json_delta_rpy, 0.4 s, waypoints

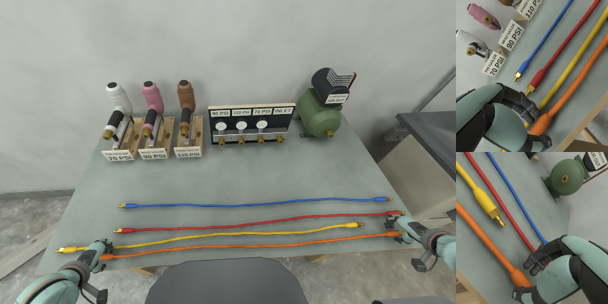R 233 -538 21, 3 -16 -99, 100 2 2, 26, tips 13 20 105, 20 58 105, 5 59 105. L 208 345 21, 2 16 -99, -100 -2 -2, 26, tips 13 -20 105, 20 -58 105, 5 -59 105. Base. Head -3 49. Camera 87 -6 643, 62 -3 -78, -5 -100 0

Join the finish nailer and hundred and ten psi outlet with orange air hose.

{"right": {"position": {"x": 0.6, "y": -0.8, "z": -10.0}, "rotation": {"roll": 0.2, "pitch": 0.0, "yaw": 0.1}, "thumb": {"thumb_x": 0.1, "thumb_y": 0.0, "thumb_z": 0.0}, "index": {"index_x": 0.0, "index_y": 0.2, "index_z": 0.0}, "middle": {"middle_x": 0.0, "middle_y": 0.1, "middle_z": 0.0}}, "left": {"position": {"x": 0.0, "y": 2.2, "z": -9.1}, "rotation": {"roll": 0.0, "pitch": -0.2, "yaw": 0.0}, "thumb": {"thumb_x": 0.0, "thumb_y": 0.1, "thumb_z": 0.0}, "index": {"index_x": -0.1, "index_y": 0.4, "index_z": 0.4}, "middle": {"middle_x": 0.0, "middle_y": -0.2, "middle_z": 0.1}}, "base": {"forward": 0.1, "left": 0.0, "turn_left": 0.0}, "head": {"pan": 0.1, "tilt": 0.0}}
